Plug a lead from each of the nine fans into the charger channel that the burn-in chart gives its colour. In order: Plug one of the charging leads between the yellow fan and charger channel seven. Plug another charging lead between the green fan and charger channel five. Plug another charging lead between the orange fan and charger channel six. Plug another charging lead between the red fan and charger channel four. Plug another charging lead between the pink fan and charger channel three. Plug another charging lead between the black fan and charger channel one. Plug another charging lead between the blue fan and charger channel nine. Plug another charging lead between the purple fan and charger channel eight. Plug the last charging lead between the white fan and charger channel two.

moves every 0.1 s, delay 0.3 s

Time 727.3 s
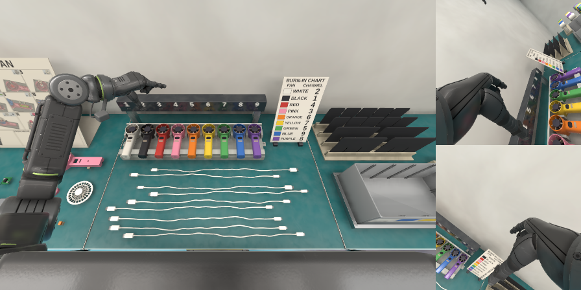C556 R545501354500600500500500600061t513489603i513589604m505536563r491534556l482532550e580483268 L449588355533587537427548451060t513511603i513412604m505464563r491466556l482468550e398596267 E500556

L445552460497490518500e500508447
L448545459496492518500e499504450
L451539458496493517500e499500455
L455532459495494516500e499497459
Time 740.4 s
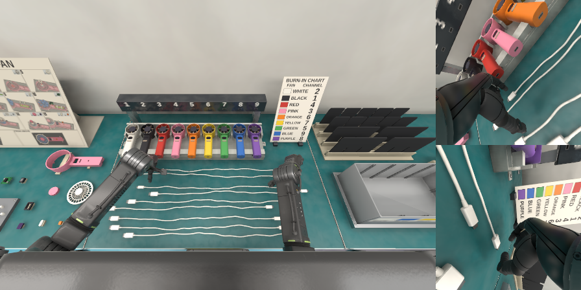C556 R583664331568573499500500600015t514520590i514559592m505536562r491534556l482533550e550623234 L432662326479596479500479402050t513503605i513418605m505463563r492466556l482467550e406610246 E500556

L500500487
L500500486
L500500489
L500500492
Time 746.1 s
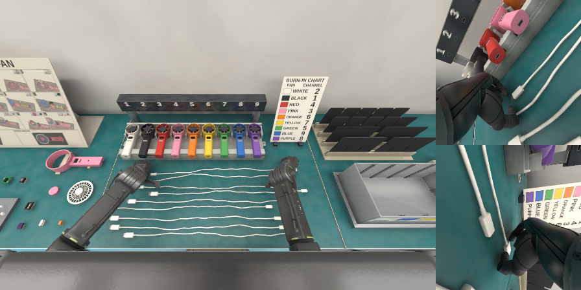C556 R581670332568573500500500600014t514520590i514558591m505536562r491534556l482533550e557623236 L423671327479598500504500400013t514478590i514442592m505463563r491466556l482467550e404610236 E500556

L511501501
L506502501
Ri500501500
Li500499501
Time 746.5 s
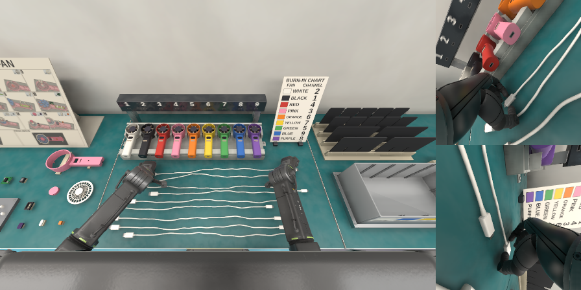C556 R581670332568573500500500600014t514520591i514558592m505536562r491534556l482533550e557623236 L430671327479598499504500400012t514478591i514444591m505463563r491466556l482467550e407612237 E500556

hold
Lt501499500i500498501
Rt502499500
Rt501502500i500497500 Lt501497500i500502501
Rt501505500i501495500 Lt500495500i500504501
hold
Ri501495500 Lt500497500i500504500
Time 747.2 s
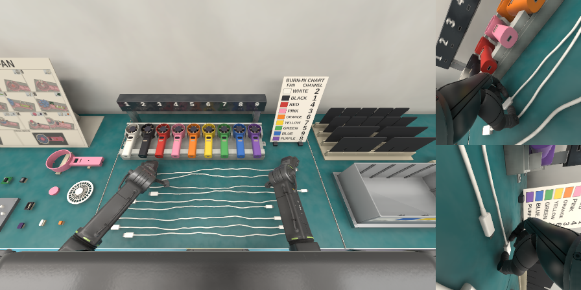C556 R581670332568573500500500600014t514521590i514559592m505536562r491534556l482533550e557623236 L431671327479598500504500400011t514477590i515445591m505463563r491466556l482467550e408613238 E500556

Ri500495500 Lt500498500i500504501
Ri500495500 Li500504501
Rt500502500i500495500 Lt500498500i500502501
Rt500503500i500495500 Lt500501499i500501499m500500499r500500499
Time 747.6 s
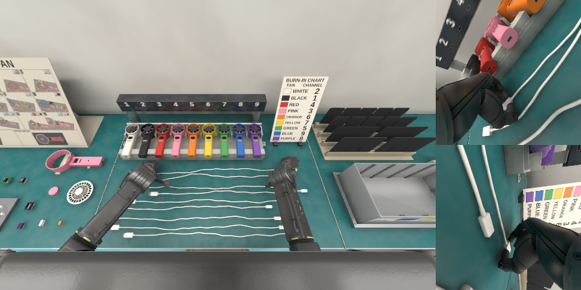C556 R581670332568573500500500600008t514525590i515555592m505536562r491534556l482533550e557623236 L431671327479598500504500400005t514473590i515448591m505463563r491466556l482467550e408613238 E500556

Rt500499499i500499499 Lt501498498i501503498m500500497r500500498l501500498
Rt501502499i501496498m500500498r500500498l500500499 Lr500500497
Rt501503498m500500497l501500498 Lt501497499i501503500m500500497l501500498
Rr500500497 Li500503500m500500497r500500498l500500498
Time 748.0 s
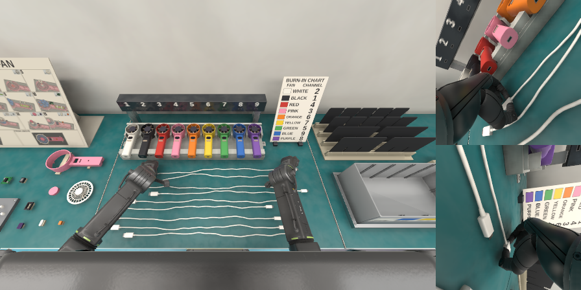C556 R581670333568573500500500600006t514526591i515552592m505536562r491534556l482533550e557623236 L431671327479598500504500400003t514472590i515450591m505464562r491466555l482467550e408613238 E500556

Ri501496499m500500497l501500498 Lr500500498l500500498
Rr500500498l500500498 Lm500500497r500500498l500500498
Rm500500497r500500498l500500498 Lt500497499r500500498l501499498
Rr500500498l500500498 Lm500500498r500499498
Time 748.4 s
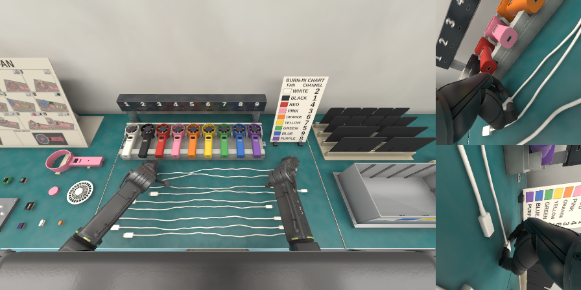C556 R581670332568573500500500600005t515526590i515552591m505536559r491534553l482533548e557623236 L431671327479598500504500400002t515472589i516451590m505463558r492467552l482467547e408613237 E500556

R500501498t501504499i501494498m500500498r500500498 Lt500495499i501505499m500499499l500499499
R499499498t501509496i502489495m500501498r500501498l500501499 L501499498t501490496i502509496
R499496498t502515493i503485492l500501499e507499499 L501496498t502485493i503514493m500499499r500499499l500499499
R497491497m500501498r500501498l500501498e513499498 L503490497t502485492i503514492
R495484497500499500500t501514494i502486493e520498497 L504484496500501500500t501486493m500500498r500499498l500499499
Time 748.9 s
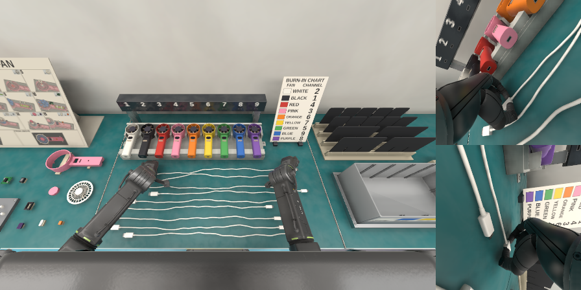C556 R581670332568573500500500600005t515526590i515551591m505537556r492534550l482533546e556623236 L431671327479598500504500400002t515472590i515451591m505463555r492466550l482466545e408613237 E500556

R488479495501495500500t501509496i502491495m500500498r500501498e525497494 L508480494500506500500t501491495i502509495l500499499
R480475493500490500500t500508497i501492496l500501499e525496490 L510478491500510500500t501493496i502507496
R471472491500485500500t501509496i500490495e520496487 L513476489500515500500r500499499l500500499
R464470490500481500500t501511495i501489494r500501499 L515475486500519500500t501491496i501509496
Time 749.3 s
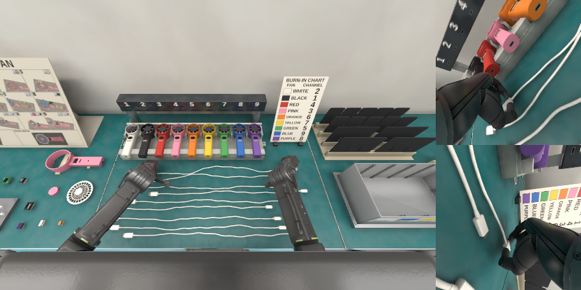C556 R580667332568573500499500600005t515526590i515551592m505538554r492535549l482534544e560623235 L432668326479598499503500400002t515472590i515451591m505462554r492465549l482465544e408613237 E500556

R461468490500479500500t502513493i502487492 L516474485500521500500t501490495i501510494
R460467490500479500500t502515492i503486491 L517474485500522500500t501488494i501512493
R460467490500479500500t502516491i503485490 L519475487499522500500t502486493i503513492
R460468491500478500500t502516492 L521477489499522500500t502485492i501514491
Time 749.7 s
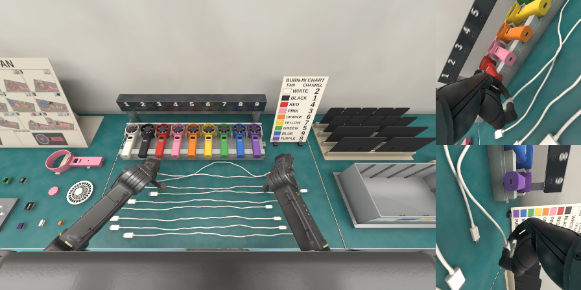C556 R571658330567573511484500599005t515526590i515550592m505538552r492536547l482535543e568621230 L436660323479598503487500401002t515471590i516451591m505462553r492464547l482465543e401609235 E500556

R460469495500478500500 L523480493500522499500i500514490
R461471502500478500500 L527484497500522499500t504484491i503515490
R463475513500478501500 L530487502500522499500t503484491
R466480524500478501500 L532490505499522500500
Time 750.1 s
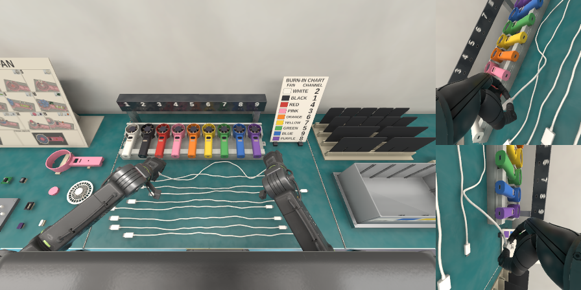C556 R555645327561573530456500590005t515526590i515550592m505537552r492536547l482535543e572620227 L444650319480598509458500409002t514471590i516451592m505462553r492464547l482465543e394603237 E500556

R467483532500478501500 L533491507499522500500
R467484536500478500500 L533491507500522500500
R467484537500478501500 L533491506500522499500
R468484538501478501500 L533491506500523499500
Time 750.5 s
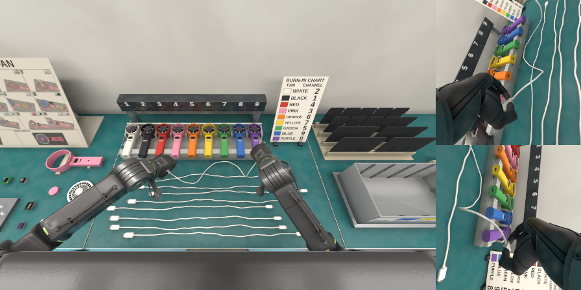C556 R543638331553573543436500577005t515526591i515550592m505537552r492536547l482535543e575620235 L453646319483598513438500421002t514472591i515452592m505462553r492464547l482465543e393600243 E500556

R468484538501478501500 L533491506500523499500
R468484538501478501500 L533491506500522499500
R467484538500478501500 L534490506500522499500
R468484539500478501500 L533491506500522500500
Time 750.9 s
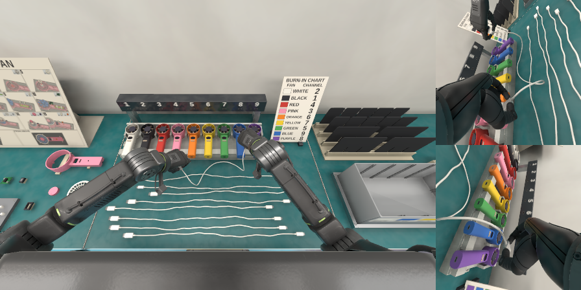C556 R529632346538573557416501555005t515526591i515550592m505537552r492536547l482535543e577617251 L466643322488598517417499444002t515471590i515452592m505462553r492464547l482465543e395601252 E500556

R469486539500478501500 L532493508500522500500
R472489539500478501500 L530495510500521499500
R476493538501479501500 L525499514500521499500
R481496537501481501500 L521501515500520500500
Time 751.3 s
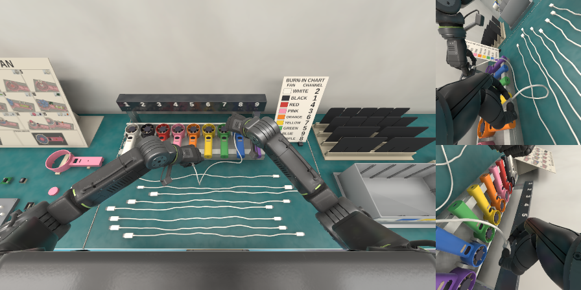C556 R517627359522573564405501531005t515526591i515550592m505537552r492536547l482535543e576611268 L478640324493598520405499468001t514471590i515452592m505462553r492464547l482465543e400601262 E500556

R486497530501485501500 L516502513500516500500
R490497521500489501500 L511501510500511499500
R495497511 L506501505
Rt502514493i503487492
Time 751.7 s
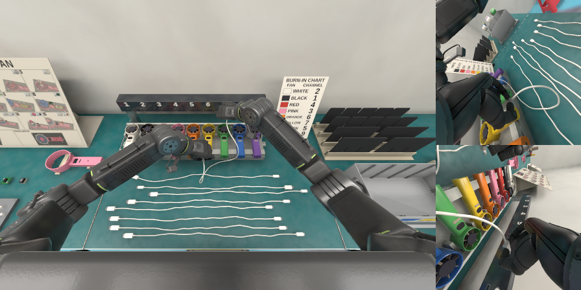C556 R508626373506573568400501507005t515526591i515550592m505537552r492536547l482535543e573602283 L487640329498598521400500493001t514471590i515452592m505462553r492464547l482465543e407600272 E500556

R499498500501499501500t501509495i502491495 Lt502489494i502511493
Rt500507496i501493496 Lt501494497i501507496
hold
Lt502494497i499507496
